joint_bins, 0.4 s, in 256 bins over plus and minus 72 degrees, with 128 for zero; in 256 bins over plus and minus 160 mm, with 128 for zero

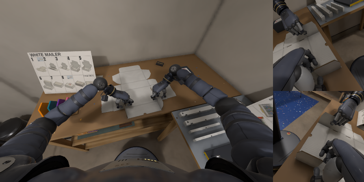R joints 57 34 -62 76 102 -91 -65, 479 -152 40, -28 -8 -96, -27 96 0, 18, tips 17 24 107, 17 70 107, 6 44 74, -10 40 66, -22 39 60. L joints 36 38 -47 106 81 -75 -22, 415 78 41, -28 -8 -96, -26 96 0, 19, tips 16 -23 107, 17 -71 107, 6 -43 74, -10 -40 66, -21 -39 60. Torso joints 701. Base. Head 1 52. Camera 125 0 586, 62 1 -79, 1 -100 0

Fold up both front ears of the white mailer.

125 125 127 121 127 127 125 51 128 128 128 128 128 128 128 128 128 128 128 128 128 128 128 125 126 126 122 130 130 124 50 128 128 128 128 128 128 128 128 128 128 128 128 128 128 128 128 128 128 128 128 128
